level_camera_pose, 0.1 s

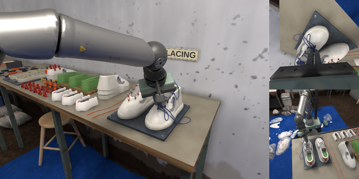R 87 262 553, 17 85 50, -97 22 -5, 3. Base. Camera 374, 0 36 93, 100 0 0
R522565388517585550403522495003 B500500500

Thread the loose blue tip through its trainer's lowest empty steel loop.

R522565390506585552415531457000
